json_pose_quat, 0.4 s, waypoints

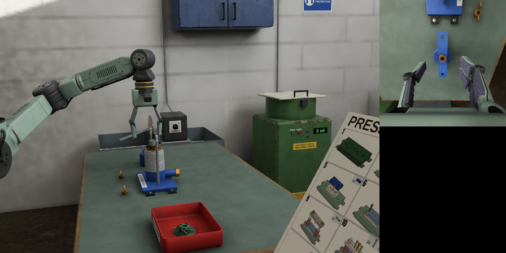R 692 184 118, 0 0 -100, -100 -3 0, 74. Base. Camera 582 -1113 370, 19 96 -18, 98 -20 -3
{"arm": {"position": [0.692, 0.184, 0.118], "rotation": [0.001, 0.718, -0.697, 0.000], "gripper": 0.074}, "base": [0.000, 0.000, 0.000]}

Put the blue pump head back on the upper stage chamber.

{"arm": {"position": [0.692, 0.184, 0.035], "rotation": [0.000, 0.718, -0.696, -0.003]}}
